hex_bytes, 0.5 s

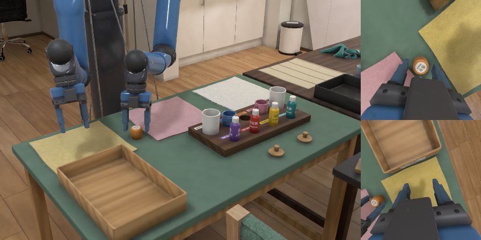R -320 581 1094, 14 94 -31, -90 0 -43, 60. L -152 660 1233, -3 98 -22, -99 0 13, 62. Base. Camera 1458, 0 46 89, 100 1 0

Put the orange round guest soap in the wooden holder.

8008008008008008005C6802800806800800800678800800800
